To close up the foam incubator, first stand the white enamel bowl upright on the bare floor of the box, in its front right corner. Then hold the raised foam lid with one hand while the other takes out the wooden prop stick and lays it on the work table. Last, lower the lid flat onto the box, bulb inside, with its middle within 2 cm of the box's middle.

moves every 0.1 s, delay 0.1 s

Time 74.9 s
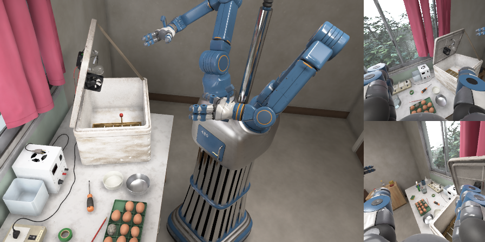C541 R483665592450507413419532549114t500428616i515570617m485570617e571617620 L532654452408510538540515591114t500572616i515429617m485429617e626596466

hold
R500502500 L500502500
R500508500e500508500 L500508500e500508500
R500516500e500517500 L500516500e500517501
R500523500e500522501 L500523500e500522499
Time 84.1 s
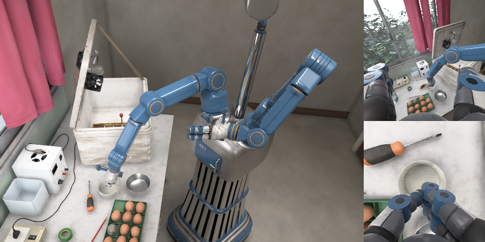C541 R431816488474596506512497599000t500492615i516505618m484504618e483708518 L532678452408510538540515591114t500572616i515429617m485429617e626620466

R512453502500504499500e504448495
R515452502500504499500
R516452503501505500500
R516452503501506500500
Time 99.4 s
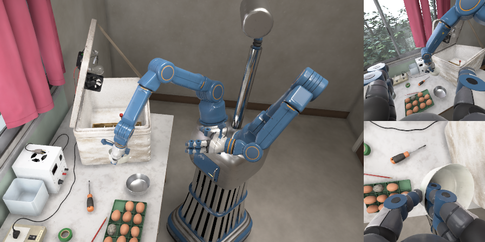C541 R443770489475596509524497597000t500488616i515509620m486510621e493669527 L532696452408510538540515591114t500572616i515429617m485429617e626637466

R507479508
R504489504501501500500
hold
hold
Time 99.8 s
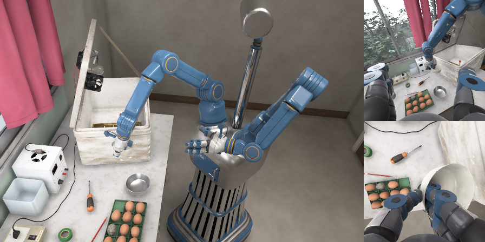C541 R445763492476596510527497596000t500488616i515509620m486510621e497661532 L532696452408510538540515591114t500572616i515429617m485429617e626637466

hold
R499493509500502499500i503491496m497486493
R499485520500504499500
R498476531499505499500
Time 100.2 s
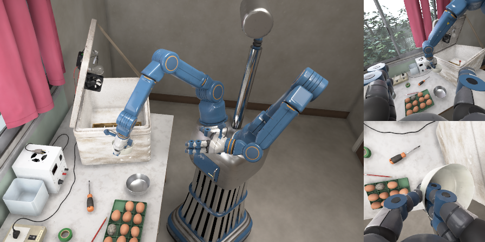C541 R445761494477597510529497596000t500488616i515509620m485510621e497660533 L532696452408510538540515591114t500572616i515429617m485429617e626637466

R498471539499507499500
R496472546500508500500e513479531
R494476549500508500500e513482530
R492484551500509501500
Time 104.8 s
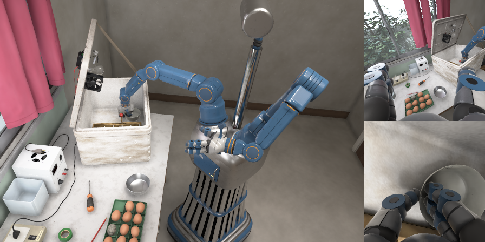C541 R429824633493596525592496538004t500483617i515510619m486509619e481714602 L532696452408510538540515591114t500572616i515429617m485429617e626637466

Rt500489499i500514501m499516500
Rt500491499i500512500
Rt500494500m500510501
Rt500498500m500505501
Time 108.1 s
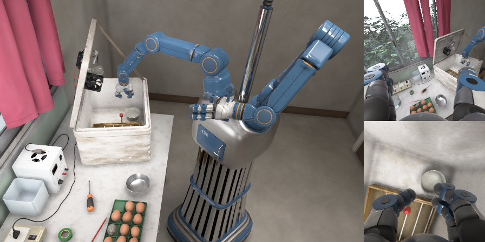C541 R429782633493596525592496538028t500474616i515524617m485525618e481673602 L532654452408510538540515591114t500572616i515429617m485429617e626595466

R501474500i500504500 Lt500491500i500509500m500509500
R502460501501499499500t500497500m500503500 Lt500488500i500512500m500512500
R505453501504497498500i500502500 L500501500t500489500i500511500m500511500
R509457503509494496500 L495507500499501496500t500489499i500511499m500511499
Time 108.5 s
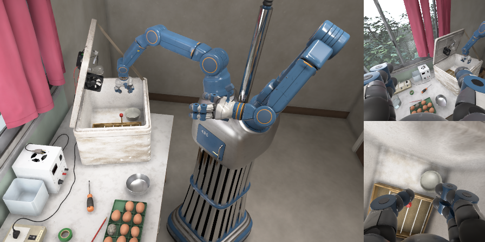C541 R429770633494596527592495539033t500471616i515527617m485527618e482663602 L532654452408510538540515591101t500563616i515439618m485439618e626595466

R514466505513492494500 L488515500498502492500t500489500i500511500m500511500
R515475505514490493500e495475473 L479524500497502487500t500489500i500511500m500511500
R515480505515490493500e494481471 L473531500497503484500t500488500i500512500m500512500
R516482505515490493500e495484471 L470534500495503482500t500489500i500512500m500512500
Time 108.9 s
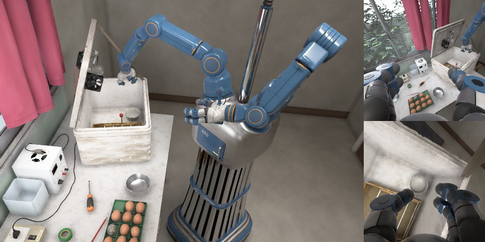C541 R436756635497590543585479549034t500471616i515528617m485528618e482648594 L525662452412525540544512589078t500552616i515450618m485450618e622596463

R516482505515489494500 L468535500493502482500t500489500i500512500m500512500
R515482506515489495500 L465535500491500483500t500488500i500512500m500512500
R515482506516489495500 L462534500490499484500t500497499i500503499m500503499
R514483505515488496500 L458532500488498486500t500490497i500508498m500508498
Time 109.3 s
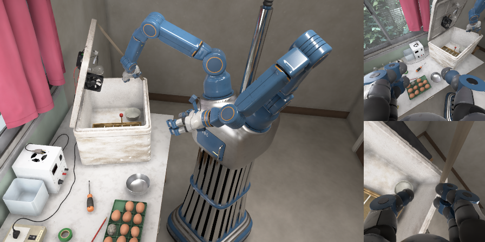C541 R442748637496578562574461555034t500471616i515528617m485528618e479641581 L510677452423551538549510586054t500539616i515463618m485463618e609599455

R514483505515488497500 L455530501486497488500t500496500i500503500m500503500
R514483506515487498500 L452526503484496491500t500493499i500505499m500505499
R514485506514487499500e500497485 L450521505483495495500t500500501i500500501m500500501
R514487505512486500500 L449515510483495499500t500497500i500503500m500503500
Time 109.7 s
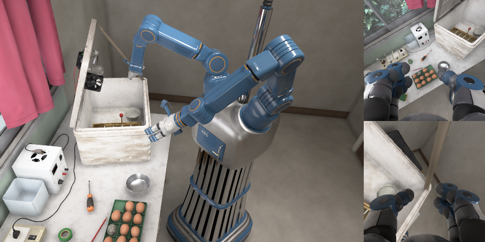C541 R449741639486563576561445557034t500471616i515528617m485528618e478639567 L490690453431569522548521585044t500533615i515467617m485467617e589604453

R514490505511485502500 L449510514484495502500t500501501i500500501m500500501
R514494506510483503500 L449504518485495505500
R514497506508483505500 L449500522486496507500
R512501508505483507500 L452497526487497509500t500501500
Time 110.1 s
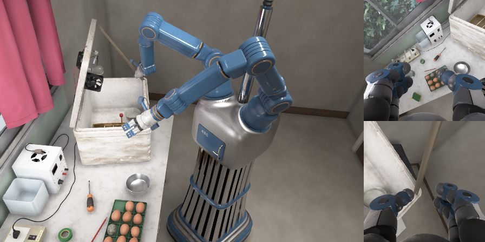C541 R455737641466550580549437560034t500471616i515528617m485528618e479638569 L467694460427568502541542581043t500534616i515467618m485467618e571609459

R510505511501483509500 L454494531488498511500
R506508514498484511500 L457490534490499513500
R502509516495485512500 L461488539492500514500
R499509517492486512500 L465488542493501515500
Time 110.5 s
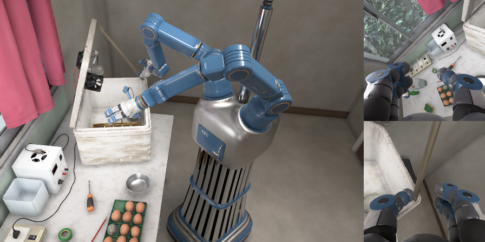C541 R459739646441542569542443571035t500471616i515528617m485528618e479643582 L448692474417555490531560574044t500534616i515467618m485467618e557618462

R497508517491487511500 L469488544494502516500
R496507515490487510500 L473486546496503516500
R496505514489487509500 L476486548497504516500
R499504513487487507500 L480486550498505516500
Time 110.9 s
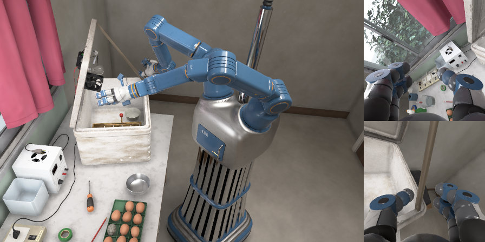C541 R457743653423539550534460585035t500471616i515528617m485528618e482651596 L435686494406534490518571568044t500534616i515467618m485467618e547627468

R500504512486487505500 L484487552499506515500
R502503511486487503500 L488487553500506515500
R503503509487487502500 L491488553500507515500
R504502508487487502500 L493488551500507515500
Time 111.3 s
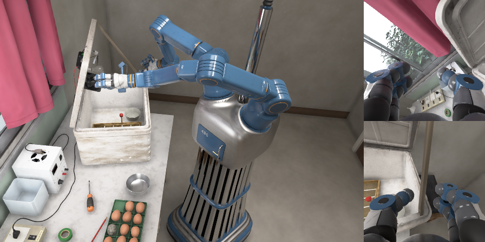C541 R457744658412541525519481596035t500471616i515528617m485528618e487655608 L429681516401512498507574567044t500534616i515467618m485467618e539636478

R504502507487488501500 L495489548501507514500
R503502506490490500500e507512512 L497492538501506510500
R502501504493493500500 L498494525501504507500
L498496511
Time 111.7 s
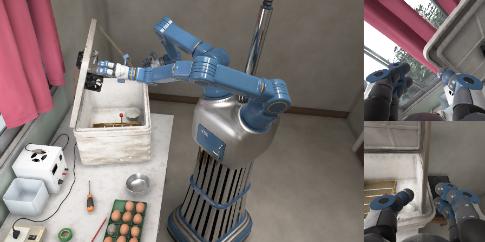C541 R459745660409542504503498600035t500471616i515528617m485528618e492660615 L427677535400494507500574567044t500534616i515467618m485467618e534643487

L500499503
hold
hold
R491504500t500503500i500498500m500497500 L492499501t500497500i500504500m500504500
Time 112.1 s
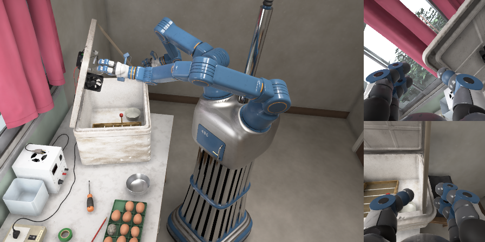C541 R459745660409542502502499600035t500471616i515528617m485528618e493661616 L427676537401492508499573568044t500534616i515467618m485467618e533644489

R481508500t500502500i500499500m500498500 L483498501t500492500i500509500m500509500
R477511500t500504499i500497499m500496499 L478499501t500490500i500510500m500510500
R477511500t500503500i500496500m500497500 L477498500t500497499i500503499m500503499
R481509500t500502499i500498500m500498499 L479498501t500498500i500503500m500503500
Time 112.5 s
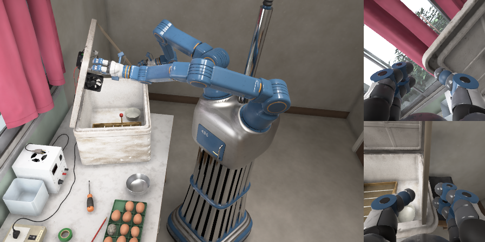C541 R451749661409542502502499600030t500473616i515526617m485525617e491663615 L419676537401492508500573568031t500528616i515474618m485474618e532648492

R485506500t500501500m500499500 L482498501t500495500i500505500m500505500
R492503501500500499500t500501500m500499500 L485498501t500498499i500503499m500503499
Rt500503499i500498499m500497499 L488498501t500499500i500502500m500502500
R500499500t500501500i500499500m500499500 L493500500t500499500i500501499m500501499
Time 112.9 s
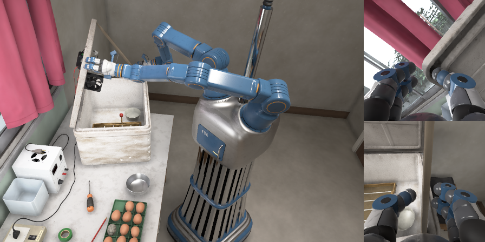C541 R446751661410543502501499600027t500475616i515525617m485524617e490666614 L411675538401492508500573568025t500525615i515477617m485477617e530655498

Rt500502499i500497499m500498499 Lt500497499i500503499m500503499
Rt500499501i500500501m500501501 Lt500495498i500505498m500505498
Lt500494498i500505498m500505498
Rt500501501i500499501m500499501 L500499500
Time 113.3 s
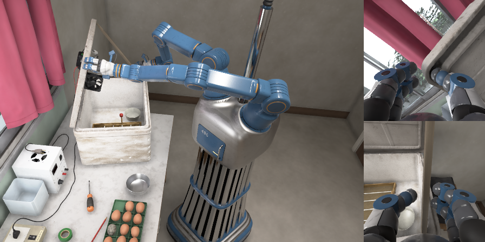C541 R446751661410543502501499600025t500476615i515523617m485523617e490666614 L410675538401492508500573568020t500522615i515480616m485480616e530657499

Rt500504500i500495500m500495500
Rt500505500 Li500502500m500502500
Rt500505500i500494500m500494500
Rt500505500i500494500m500494500 Lt500498499
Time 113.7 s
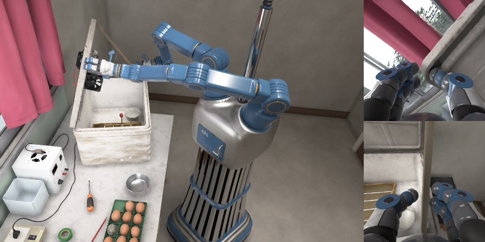C541 R446751661410543502501499600019t500479616i515520618m485520618e490666614 L410675538401492508500573568015t500520614i515482615m485482615e530657499

Rt500505500i500495500m500494500 Li500501500m500501500
Rt500505500i500494500m500493501 Lt500502502i500496502m500496502
Rt500505500i500493502m500493502 Li500496502m500496502
Rt500505500i500493502m500492501
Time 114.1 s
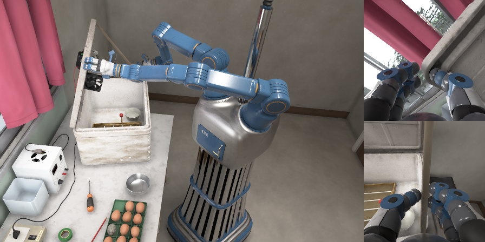C541 R446751661410543502501499600009t500484616i515515618m485515619e490666614 L410675538401492508500573568016t500521615i515482616m485482616e530657499

Rt500501499m500494499 Lt500502502
Rt500508495i500491493m500491494 Lt500501500
Rt500515489i500485487m500485489 Lt500499500
Rt500520485i500483484m500482486 Lt500499499
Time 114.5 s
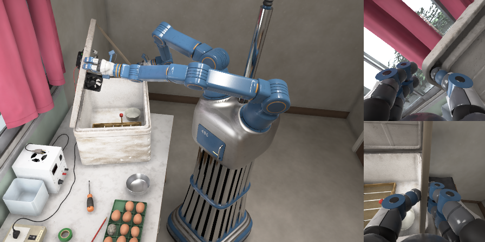C541 R446751661410543502501499600005t500484616i515512620m485512620e490666614 L410675538401492508500573568020t500523616i515480617m485480617e530656499

Ri500484486m500483487
Rt500518487m500482488
Rt500517488
hold
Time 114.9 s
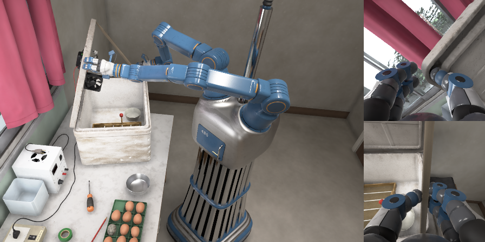C541 R445752660410543501501499600003t500487615i515513618m485512619e490666614 L410675538401492508500573568020t500522616i515480617m485480617e530656499

Lt500497500i500503500m500503500
Lt500495500i500505500m500505500
L500499500
Lt500499500i500502500m500502500
Lt500498499i500501499m500501499
Lt500496497i500502498m500502498
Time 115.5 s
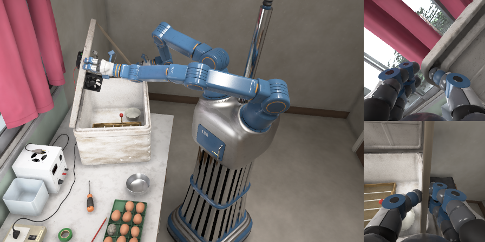C541 R445752661410543501501499600003t500487615i515513618m485512619e490666614 L410675538401492508500573568014t500520616i515483617m485483617e530657499

Lt500495497i500503498m500503498
Lt500495497
Rt500516489m500480488 Lt500495498i500503499m500503499
hold
hold
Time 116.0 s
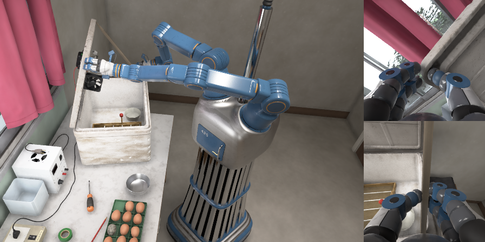C541 R445752661410543502501499600003t500487615i515513618m485512619e490666614 L410675538401493508500573568008t500517614i515486616m485486616e530657499

hold
Lt500496498m500502499
R501500500500500501500
hold
L500498500i500502499
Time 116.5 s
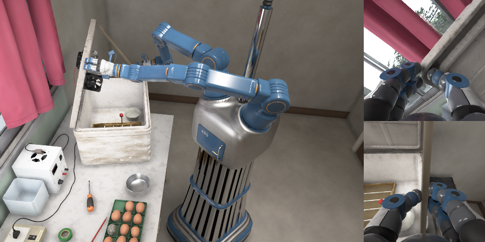C541 R445752661410543502501499600003t500486615i515513618m485512620e490666614 L410675538401492508500573568007t500516615i515487616m485486616e530657499

R501499499
R503498490497502500500
R504496479494504499500
R505494470493505498500m500480486
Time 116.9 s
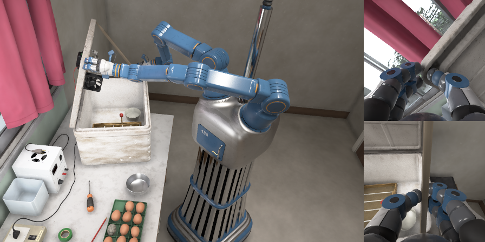C541 R446751658410543502503502600003t500486615i515513618m485512620e490665613 L410675538401492508500573568006t500516614i515487616m485486616e530657500

R506492465492506498500
R508491461490507497500e494475483
R511490460490507496500e495473481
R519491462491505495500e498473484
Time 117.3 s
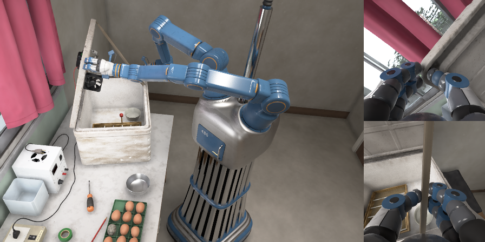C541 R449748642412548505513514598003t500486615i515513618m485511619e487655607 L410675538401492508500573568006t500516614i515487615m485486616e530657500

R528492467492504494500
R537494478495503496500
R542495489497501498500
R536496496
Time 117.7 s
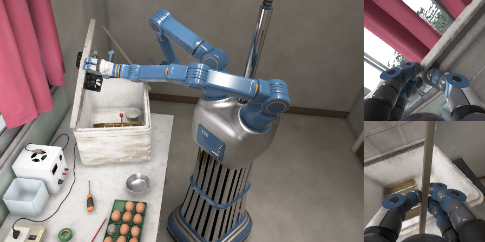C541 R462745629416554506521522595003t500486615i515513618m485511619e487645603 L410675538401493508500573568006t500516614i515487615m485486616e530657500

R526497499
R514499500
hold
hold
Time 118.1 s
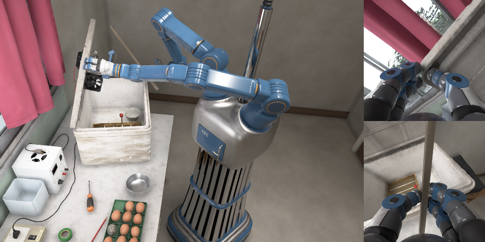C541 R471744629416554505520523595003t500486615i515513618m485511619e490645606 L410675538401492508500573568006t500516614i515487615m485486616e530657500

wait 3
R501499501
Rt500516489i501483488m500479485 L501498500
hold
hold
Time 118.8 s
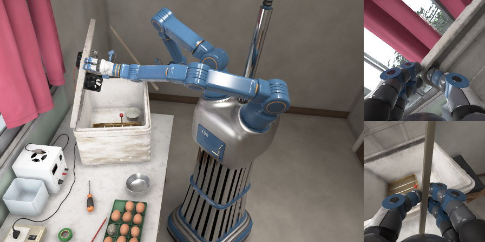C541 R471744629416554505520523595003t500486615i515513618m485511619e490645607 L410675538401493508500573568006t500516614i515487615m485486616e530657500

hold
R506501500502497500500
R511501500504493500500 Li500501500
R516502501507490500500e499512505
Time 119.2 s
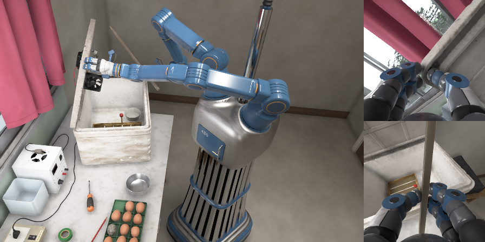C541 R472744629416554503517521596003t500486615i515513618m484511619e490645607 L410674538401493508500573568006t500516614i515487615m485486616e530657500

R520503502508487501500
R522504502509485501500
R523504502510484501500
R523504501509484501500
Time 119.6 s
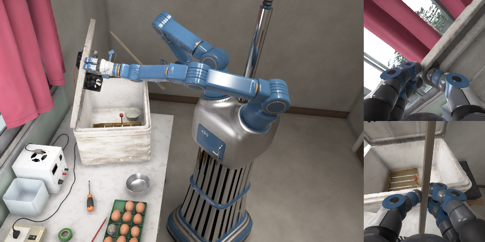C541 R481746630416554493497508600003t500486615i515513618m484511619e490651610 L410674538401492508500573568006t500516614i515487616m485486616e530657500

R523504501509484501500
R522505498510484500500
R521507495510485500500
R520510490510485500500
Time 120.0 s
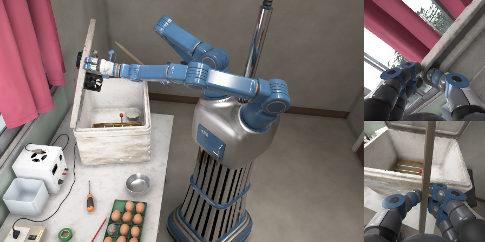C541 R491748629420556481473494596003t500486615i515513618m484511619e492657614 L410674538401492508500573568006t500516614i515487616m485486616e530657500

R519512487510485499500
R518514482510485499500t500515490m501479485e501509503
R517515478511485499500e501508502
R515517475511486498500e495513495
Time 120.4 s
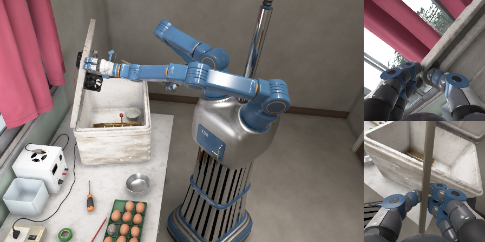C541 R498754622426561473452480586003t500486615i515513618m485511619e492663616 L410674538401492508500573568006t500516614i515487616m485486616e530657500

R514519471511486498500e489517489
R513522467511486497500
R512524463512486497500
R511525460512486497500
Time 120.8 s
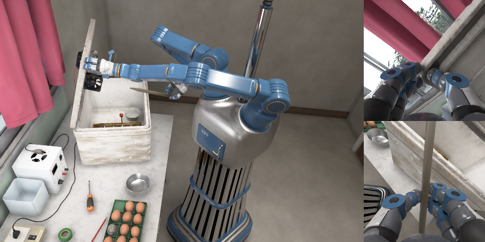C541 R504763609434569469435469569003t500486615i515513618m485511619e488670612 L410674538401492508500573568006t500516614i515487616m485486616e530656500

R510526458512486497500e485525474
R510527456512487497500e485529469
R510527455512487497500m501478484
R510527456512486497500
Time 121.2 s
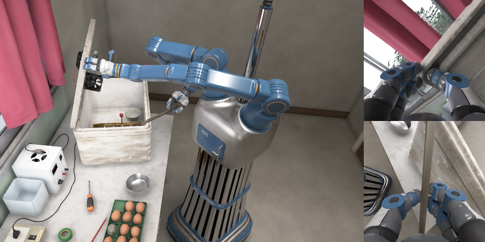C541 R508775590444577470421461548003t500486615i515513618m485511619e481681601 L410674538401492508500573568006t500516614i515487616m485486616e530657500

R511527457512486497500
R511527456512487497500e490526454 Li500502499
R510527455512487497500
R509527456512487497500
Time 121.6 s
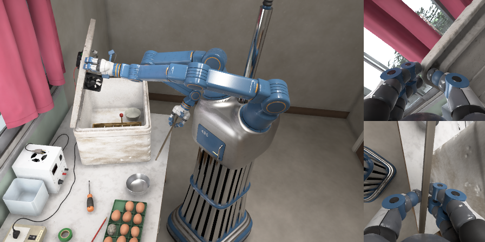C541 R512787571454585474412459523003t500486615i515513618m485511619e476692584 L410674538401492508500573568006t500516614i515487616m485486616e530657500

R509528457512488497500
R506530457511490497500
R500531460510492497500
R490532468507498497500
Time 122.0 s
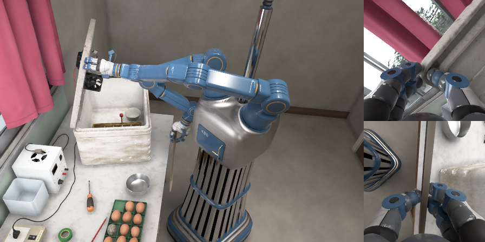C541 R514800552462591482408461501003t500486615i515513618m485511619e475701562 L410674538401492508500573568006t500516614i515487616m485486616e530657500

R482532477504504498500
R481525486501507499500
R485516493499506499500 L501499501
R492507497
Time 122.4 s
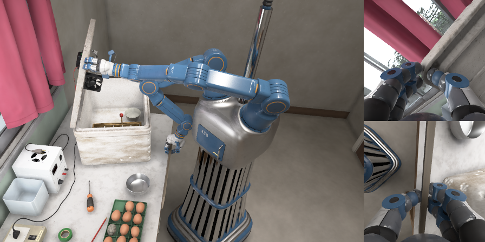C541 R507813543463592489407463504003t500486615i515513618m485511619e477704552 L410674538401492508500573568006t500516614i515487616m485486616e530657500

R498502500500501500500
hold
hold
R497509496500499500500t500515491i501484489m501477483
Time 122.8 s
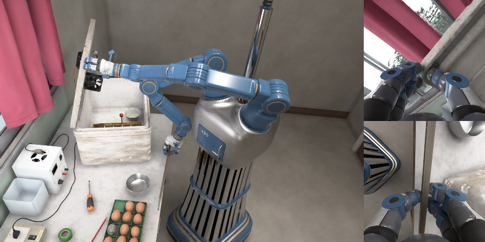C541 R505814542463592490407464505003t500486615i515513618m485511619e477704553 L410674538401492508500573568006t500516614i515487616m485486616e530657500

R492520492501498499500
R483525492500499500500
R476525493499501501500
R481523496
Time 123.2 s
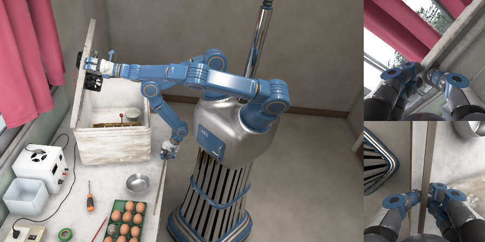C541 R500823540463592489407464504003t500485616i515513618m485510619e478707551 L410674538401492508500573568006t500516614i515487616m485486616e530657500

R491520499
R498517500
R500514500
R500507501
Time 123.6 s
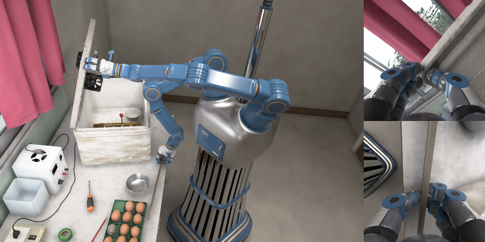C541 R496831539463592489407463505003t500485616i515513618m485510619e481712551 L410674538401492508500573568006t500516614i515487616m485486616e530657500

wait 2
Lm501502499
Rt500512493i501487492m501482488
Rt500504498i501495498m500494497
Rt500499500i500501500m500501499
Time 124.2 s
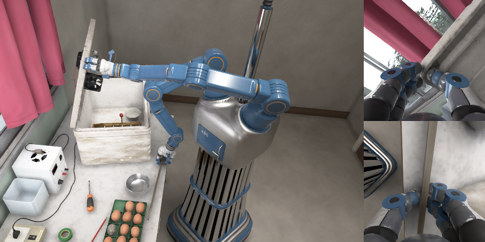C541 R496832539463592489407463505004t500485616i515513618m484511619e482713551 L410674538401492508500573568006t500516614i515487616m485486616e530657500

Ri500501499m500502498
Rt500498500i500502499m500504499
R501500500500501500500t500497500i500502499m500502498 Lm500502499
Rt500493500i500505499m500507498
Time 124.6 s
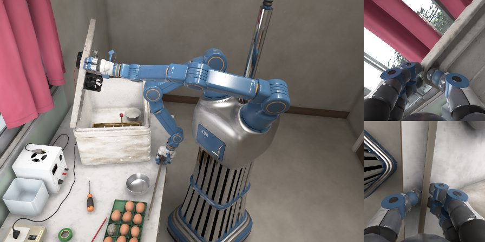C541 R496832539463592489407463505008t500484616i515516618m484514619e482713551 L410674538401492508500573568006t500516614i515487616m485486616e530657500

Rt500492500i500506499m500507498
Rt500492501i500504500m500505500
R500500500t500492501
hold
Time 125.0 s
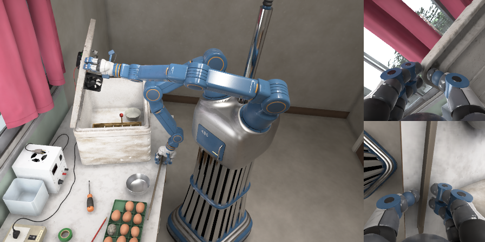C541 R496832539463592490407463506017t500480615i515520617m484519617e482713551 L410674538401492508500573568006t500516614i515487616m485486616e530657500

Rt500494502
R501500500t500494502
hold
Rt500495503
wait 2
R504491501t500487502i500507500m500507500
R507481503t500479501i500512500m500513500
